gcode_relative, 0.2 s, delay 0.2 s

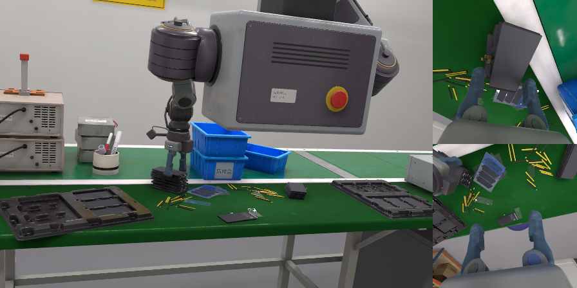R 364 -52 238, 0 0 -100, 0 -100 0, 72. L 462 85 60, 0 0 -100, 65 -76 0, 61. Base. Camera -827 439 439, 92 -34 -21, -32 -94 10

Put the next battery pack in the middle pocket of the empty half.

T2 G91 G1 X0.0 Y0.0 Z0.0 A0.0 B0.0 C0.0 S38.2
